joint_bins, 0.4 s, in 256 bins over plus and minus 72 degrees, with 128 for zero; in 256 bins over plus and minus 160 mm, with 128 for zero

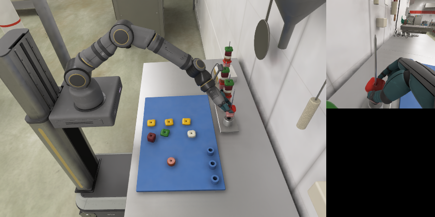R joints -10 49 -16 78 118 -32 -23, 683 -110 116, 68 0 -74, 0 -100 0, 20, tips 13 16 105, 12 60 105, 5 36 56. Torso joints 578. Base. Camera 463 -767 794, -6 70 -71, 100 1 -7

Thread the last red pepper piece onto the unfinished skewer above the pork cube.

128 129 128 127 128 128 129 16 128 126 128 128 131 128 128 128 128 128 128 128 128
